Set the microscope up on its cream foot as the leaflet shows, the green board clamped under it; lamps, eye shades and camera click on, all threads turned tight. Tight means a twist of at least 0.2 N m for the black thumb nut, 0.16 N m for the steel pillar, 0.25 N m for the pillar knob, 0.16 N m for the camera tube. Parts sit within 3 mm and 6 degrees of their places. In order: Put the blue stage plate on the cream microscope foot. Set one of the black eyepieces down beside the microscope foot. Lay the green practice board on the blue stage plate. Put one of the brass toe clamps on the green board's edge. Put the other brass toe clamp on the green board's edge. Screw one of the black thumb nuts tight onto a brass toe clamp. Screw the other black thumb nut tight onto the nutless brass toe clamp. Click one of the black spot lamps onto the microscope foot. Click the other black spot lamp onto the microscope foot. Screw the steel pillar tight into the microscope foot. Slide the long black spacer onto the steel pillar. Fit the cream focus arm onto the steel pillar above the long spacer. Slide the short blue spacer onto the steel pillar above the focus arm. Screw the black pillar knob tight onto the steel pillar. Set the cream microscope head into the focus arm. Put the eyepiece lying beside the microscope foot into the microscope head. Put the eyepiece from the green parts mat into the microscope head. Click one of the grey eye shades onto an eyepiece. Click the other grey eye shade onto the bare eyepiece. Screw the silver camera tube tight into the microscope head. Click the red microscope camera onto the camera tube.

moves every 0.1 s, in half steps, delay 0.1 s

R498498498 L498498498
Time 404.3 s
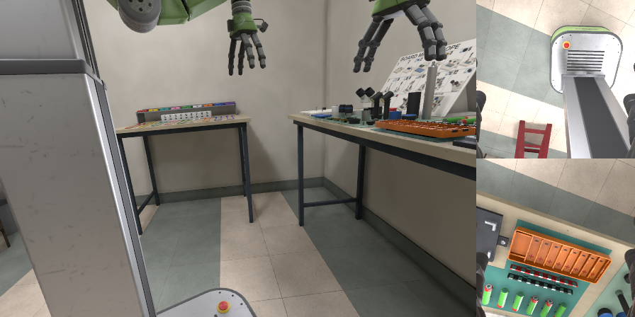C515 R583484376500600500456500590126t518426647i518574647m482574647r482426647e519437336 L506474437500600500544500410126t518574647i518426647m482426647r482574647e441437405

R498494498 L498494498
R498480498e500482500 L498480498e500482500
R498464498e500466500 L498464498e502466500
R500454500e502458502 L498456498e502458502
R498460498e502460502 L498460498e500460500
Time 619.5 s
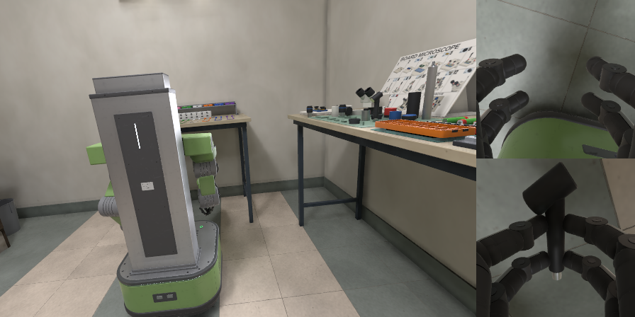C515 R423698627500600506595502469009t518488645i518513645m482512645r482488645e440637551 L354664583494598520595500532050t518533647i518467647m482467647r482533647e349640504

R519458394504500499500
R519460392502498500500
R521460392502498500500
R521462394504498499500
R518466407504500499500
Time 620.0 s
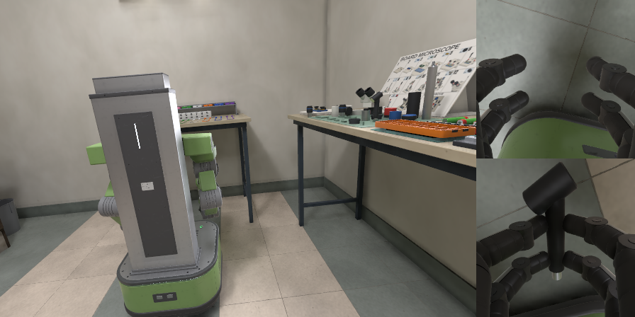C515 R428686599499599512595505470009t518488645i518513645m482512645r482488645e447639522 L354664583494598520595500532050t518533647i518467647m482467647r482533647e349640504

R514472426502500500500
R507484456
hold
hold
hold
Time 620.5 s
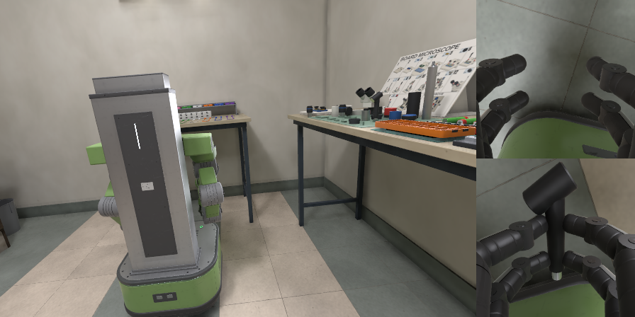C515 R430682586499599514595505470009t518488645i518513645m482512645r482488645e452636505 L354664583494598520595500532050t518533647i518467647m482467647r482533647e349640504

hold
R500496500 L500496500
R500490500e500492500 L500490500e500488498
R500484498e500484500 L500484498e500480498
R500476500e500476498 L500476500e500474500
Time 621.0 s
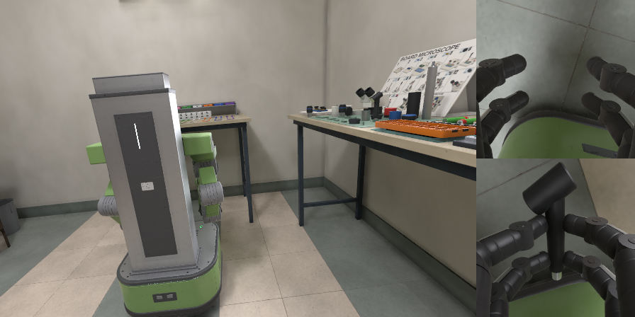C515 R430680586499599514595505470009t518488645i518513645m482512645r482488645e452636506 L354662583494598520595500532050t518533647i518467647m482467647r482533647e349639504

R500470500e500472500 L500470500e500470500
R500464500e500464500 L500464500e500464500
R500460500e500460498 L500458500e500460500
R500452500e500456500 L500452500e500454502
R500448500e500454500 L500448500e500450502
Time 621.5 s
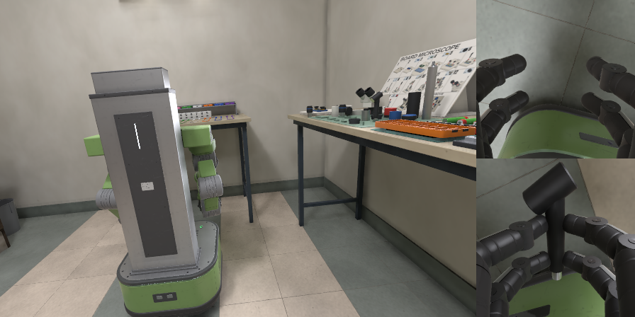C515 R430671586499599514595505470009t518488645i518513645m482512645r482488645e452627506 L354653583494598520595500532050t518533647i518467647m482467647r482533647e349630503

R500446500e500452500 L500446500e500448502
R500448500e500452500 L500450498e500452502
R500452500e500454500 L500452498e500454500
R500456498e500456498 L500456500e500456500
R500456500e500456498 L500458500e500456500
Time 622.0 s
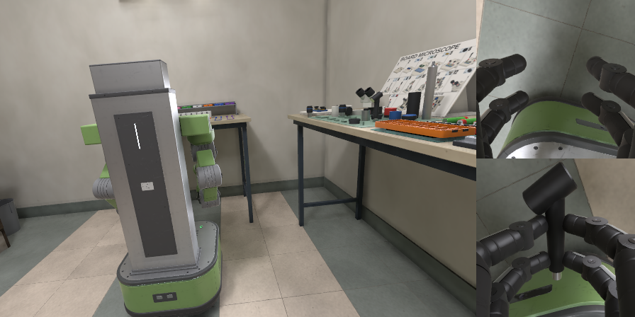C515 R430657586499599514595505470009t518488645i518513645m482512645r482488645e451615506 L354639583494598520595500532050t518533647i518467647m482467647r482533647e349617504

R500454500e500456500 L500454500e500454502
R500452500e500454500 L500452500e500454502
R500452500e500454500 L500452500e500454500
R500454500e500454500 L500454498e500454500
R500456500e500456498 L500456498e500456500
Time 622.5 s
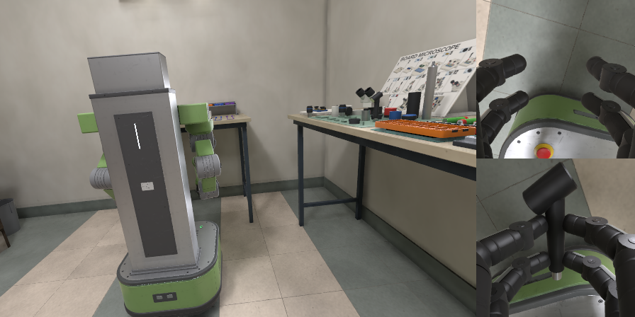C515 R430645586499599514595505470009t518488645i518513645m482512645r482488645e451602506 L354627583494598520595500532050t518533647i518467647m482467647r482533647e349604504

R500456498e500456498 L500456500e500456500
R500456498e500456498 L500456500e500456500
R500456500e500456500 L500456500e500456500
R500456500e500458500 L500456500e500458500
R500458500e500458500 L500458500e500458500
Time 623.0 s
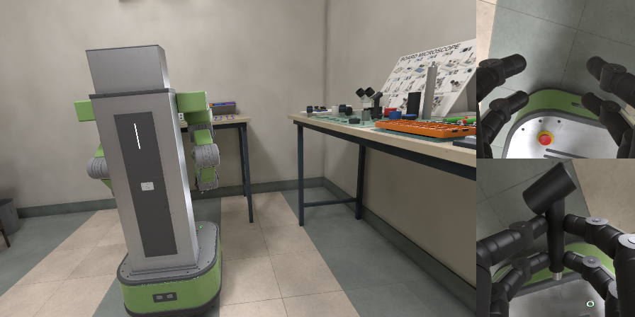C515 R430632586499599514595505470009t518488645i518513645m482512645r482488645e451588506 L353614583494598520595500531050t518533647i518467647m482467647r482533647e349590504

R500456500e500458500 L500456498e500458500
R500456500e500458500 L500456498e500458500
R502458500e500458498 L500458500e500458500
R502458498e500458498 L500458500e500458500
R500458498e500458500 L500458500e500458500
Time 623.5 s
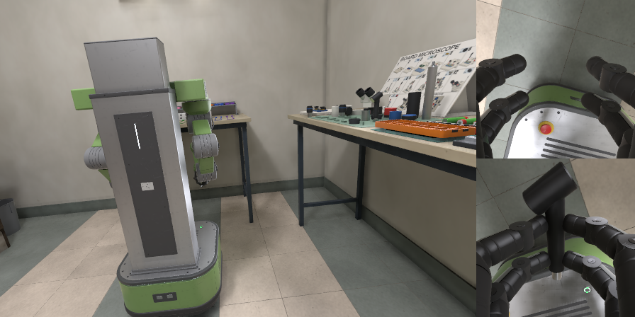C515 R430622586499599514595505470009t518488645i518513645m482512645r482488645e451579506 L353604583494598520595500532050t518533647i518467647m482467647r482533647e349581504

R500456500e500458500 L500456498e500458500
R500458500e500458500 L500458498e500458500
R500456500e500458500 L500458500e500458500
R500456498e500458500 L500458500e500458500
R500456500e500458500 L502456500e500458500
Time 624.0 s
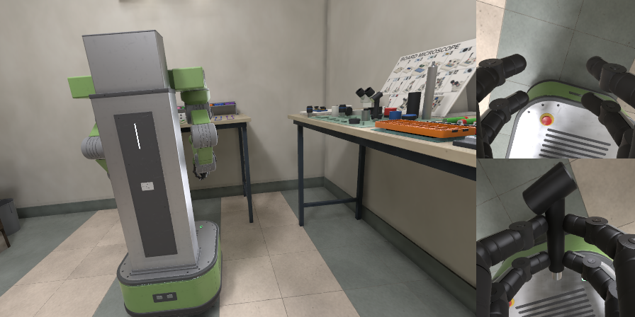C515 R430609586499599514595505470009t518488645i518513645m482512645r482488645e451565506 L353591583494598520595500532050t518533647i518467647m482467647r482533647e349567504

R500458500e500458500 L502458498e500458500
R500458500e500458500 L500458500e500458500
R500458498e500458498 L500458500e500458500
R500458498e500458500 L500458500e500458500
R500458500e500460500 L500458498e500460500
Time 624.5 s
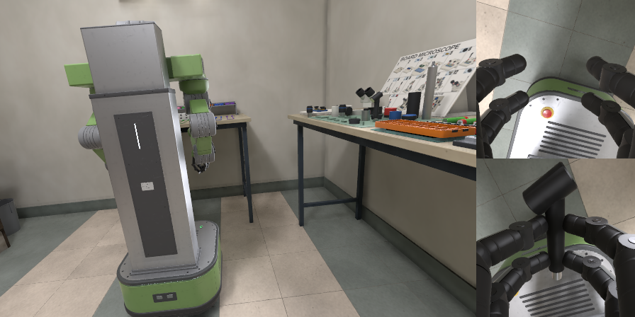C515 R430599586499599514595505470009t518488645i518513645m482512645r482488645e451556506 L354581583494598520595500532050t518533647i518467647m482467647r482533647e349558504

R500460500e500460500 L500460498e500460500
R500460500e500460500 L500462500e500462500
R500460500e500462500 L500460500e500462500
R500460500e500462500 L500460498e500460500
R500464498e500462498 L500462498e500462500
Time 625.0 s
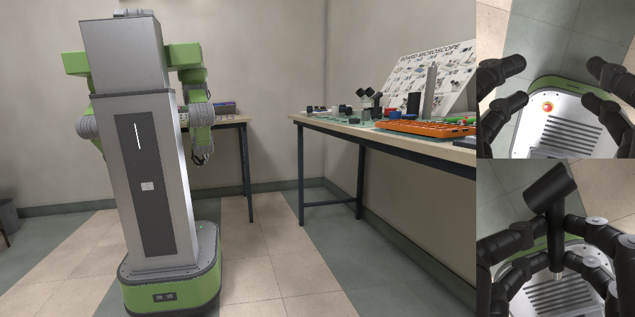C515 R430589586499599514595505470009t518488645i518513645m482512645r482488645e451546506 L353570583494598520595500532050t518533647i518467647m482467647r482533647e349548504

R500468498e502464498 L500468500e500468500
R502476500e501468496 L500476500e500472498
R502482500e502478498 L502482500e500480498
R500488498e502488498 L500488498e500488500
Re500498500
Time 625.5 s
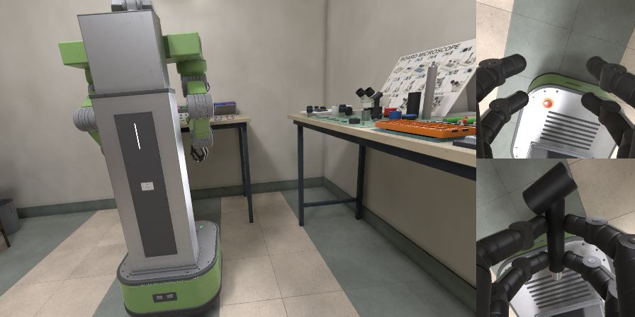C515 R430582586499599514595505470009t518488645i518513645m482512645r482488645e452537506 L354564583494598520595500532050t518533647i518467647m482467647r482533647e349539503

Re500500500 Le500498500
R500498500
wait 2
Re502498498 Le500498500
R500494500e502496498 L500494500e500494500
R500488500e500490498 L502488500e500490500
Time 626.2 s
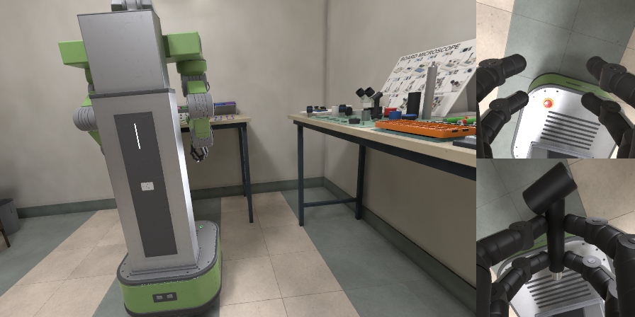C515 R430582586499599514595505470009t518488645i518513645m482512645r482488645e452536506 L353564583494598520595500532050t518533647i518467647m482467647r482533647e349539503

R500480500e500482498 L502482500e500484500
R500474498e502476498 L500476498e500476500
R500468498e500474500 L500468498e500470500
R500464498e500470500 L500462500e501466504
R500458500e500466500 L500458500e501462504
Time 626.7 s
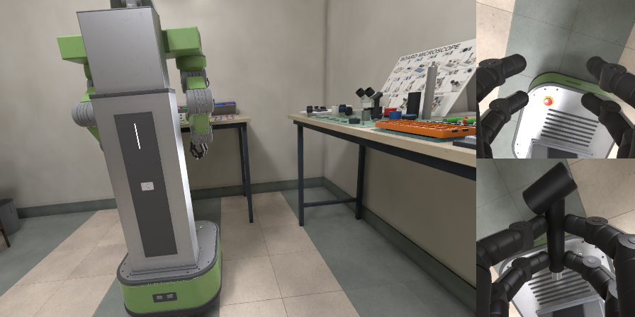C515 R430576586499599514595505470009t518488645i518513645m482512645r482488645e452531506 L354558583494598520595500532050t518533647i518467647m482467647r482533647e349534503

R500460500e500464500 L500460498e500462502
R500462500e500462500 L500462498e500462500
R500462500e500462500 L500462500e500462500
R502460500e500462500 L500462500e500462502
R502460498e500462498 L502462498e500462500
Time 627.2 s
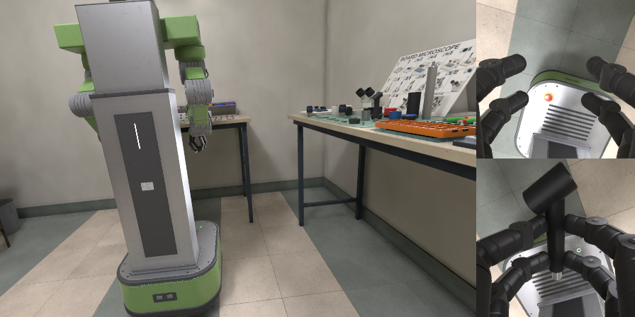C515 R430566586499599514595505470009t518488645i518513645m482512645r482488645e451522506 L353548583494598520595500532050t518533647i518467647m482467647r482533647e349524504

R500460498e500462498 L500460498e500462500
R500462498e500462500 L500462500e500462500
R500462500e500462500 L500460500e500462502
R500462500e500462500 L500462498e500462500
R500462500e500462500 L500462498e500462500
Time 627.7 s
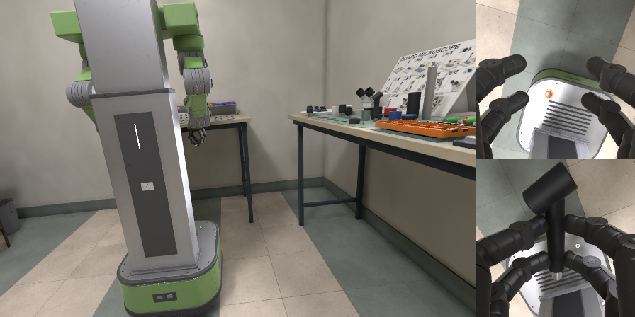C515 R430555586499599514595505470009t518488645i518513645m482512645r482488645e451511506 L353537583494598520595500532050t518533647i518467647m482467647r482533647e349513504

R500462498e500464500 L500462498e500462500
R500462498e500464500 L500462500e500462502
R500460498e500462500 L500462500e500462502
R500460500e500462500 L502460500e500462500
R500464500e500464500 L502464498e500464500
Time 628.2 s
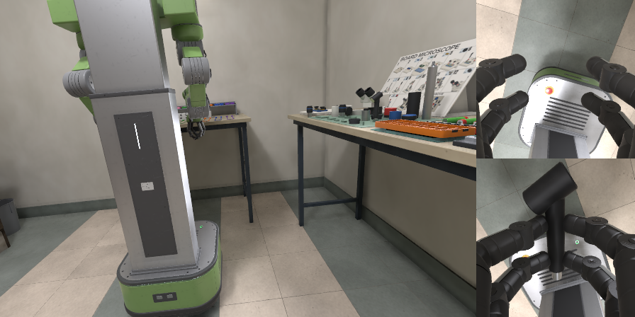C515 R430545586499599514595505470009t518488645i518513645m482512645r482488645e451501506 L353527583494598520595500532050t518533647i518467647m482467647r482533647e349503504

R500468498e500466498 L500468498e500466500
R500464498e500466498 L500464498e500466500
R500464500e500466500 L500464498e500464502
R500466500e500466500 L500466500e500466500
R502468498e500466498 L500468500e500468500
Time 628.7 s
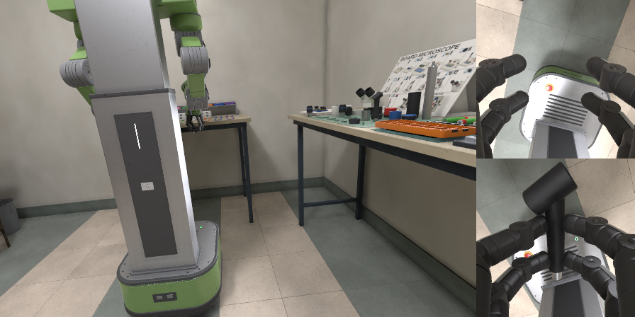C515 R430536586499599514595505470009t518488645i518513645m482512645r482488645e451492506 L354518583494598520595500532050t518533647i518467647m482467647r482533647e349494504

R502464498e500466498 L500464500e500466502
R500464500e500466500 L500464498e500464500
R500466500e500466500 L500466498e500466500
R500466498e500466500 L500468498e500468500
R500464498e500466500 L500464500e500466502
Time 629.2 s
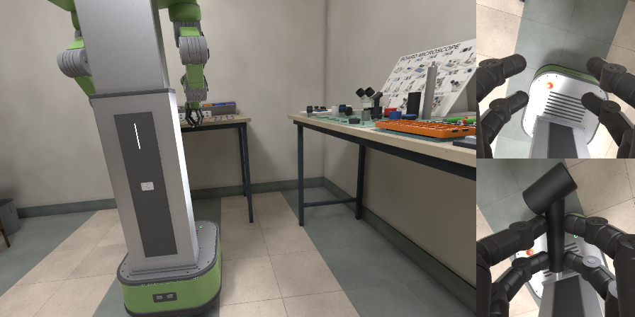C515 R430526586499599514595505470009t518488645i518513645m482512645r482488645e451481506 L353508583494598520595500532050t518533647i518467647m482467647r482533647e349483504

R500464500e500466500 L500464500e500464500
R500464500e500464500 L502464498e500464500
R500466498e500466498 L502466498e500466500
R500464498e500466500 L500464498e500466502
R500466500e500468500 L500466498e500466500
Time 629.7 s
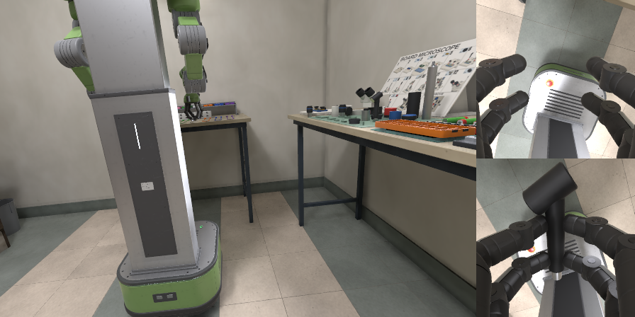C515 R430517586499599514595505470009t518488645i518513645m482512645r482488645e451472506 L354499583494598520595500531050t518533647i518467647m482467647r482533647e349474504

R500466500e500466500 L500466500e500466500
R502464498e500466498 L500464500e500464502
R502464498e500466498 L500464500e500464502
R500464498e500466500 L500464498e500466500
R500466498e500466500 L500466498e500466500
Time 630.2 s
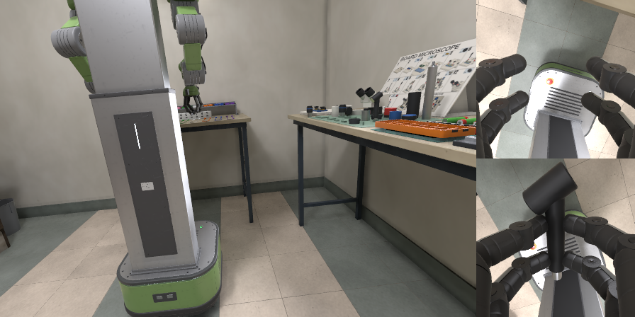C515 R430507586499599514595505470009t518488645i518513645m482512645r482488645e451462506 L353489583494598520595500531050t518533647i518467647m482467647r482533647e349464504

R500466500e500466500 L500466498e500466500
R500468500e500466500 L500468498e500468500
R500466500e500468500 L502466500e500468500
R500468498e500468498 L502468500e500468500
R500466498e500468498 L500468498e500468500
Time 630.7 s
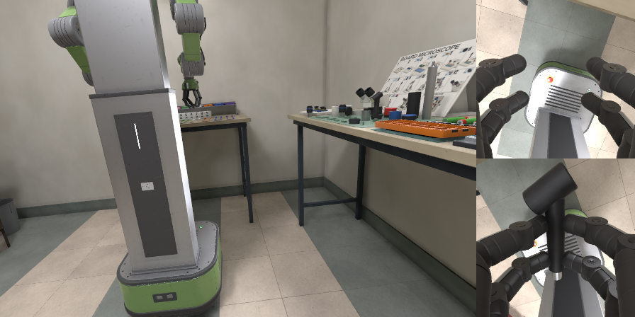C515 R430499586499599514595505470009t518488645i518513645m482512645r482488645e451455506 L353481583494598520595500532050t518533647i518467647m482467647r482533647e349457504

R500468498e500470500 L500468498e500470500
R500466500e500470500 L500468498e500468500
R500468500e500468500 L500468498e500468500
R500470498e500468498 L500468500e500468500
R502468498e500468498 L500468500e500468502
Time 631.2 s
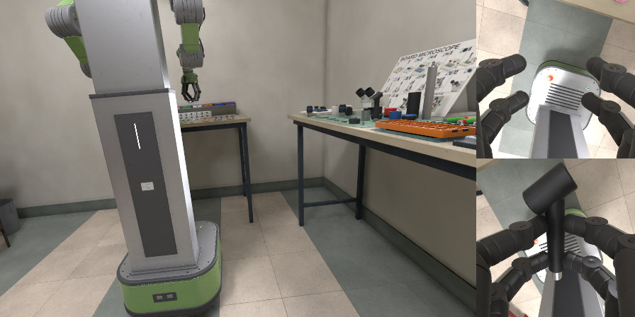C515 R430491586499599514595505470009t518488645i518513645m482512645r482488645e451447506 L353473583494598520595500531050t518533647i518467647m482467647r482533647e349449504

R502468500e502468498 L502470498e500470500
R500474500e502472498 L502476498e500474498
R500482498e502478498 L500482498e500478498
R500488498e502486498 L500488498e500486498
Le500496500
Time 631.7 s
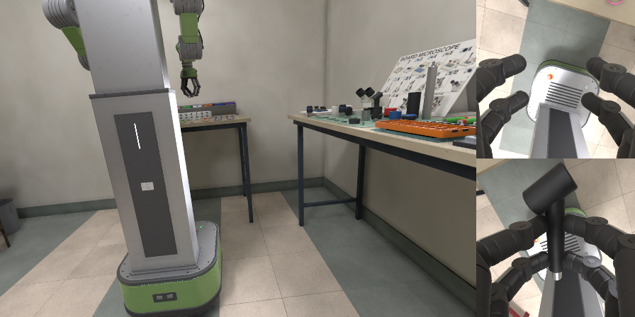C515 R430484586499599514595505470009t518488645i518513645m482512645r482488645e452439506 L354466583494598520595500532050t518533647i518467647m482467647r482533647e349441503

Re500498498 Le500500500
hold
R500498500
hold
R505502503504502497500 L501508494498502500500
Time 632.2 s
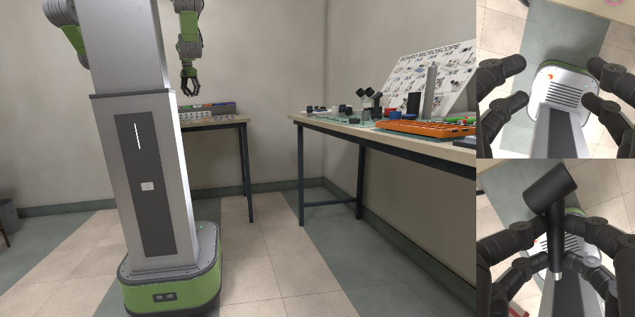C515 R430484586499599514595505470009t518488645i518513645m482512645r482488645e452438506 L354465583494598520595500532050t518533647i518467647m482467647r482533647e349441503

R520518516509510486500 L500532478492504500500
R536532527515518474500 L500560461487504498500
R544538536520520467500 L501586445483506497500
R543536540525520464500 L503602434479508496500
R538530545530518465500 L502610428475508497500
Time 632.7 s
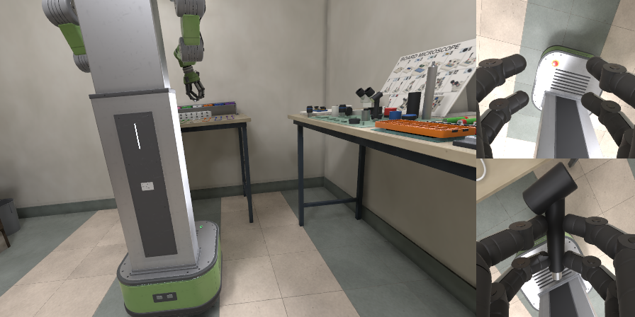C515 R439490593520595524590491458009t518488645i518513645m482512645r482488645e452441506 L354480573496599510596502527050t518533647i518467647m482467647r482533647e348444497

R532522547534516467500t500525486i500462474m500463476r500537475 L501612426475508497500
R524514550537512470500 L501610426477508497500
R517508552539506472500e500534508 L501608424475510497500e499506476
R504504552542502473500 L500604418475510497500
R492498553544498475500 L498598411474510495500
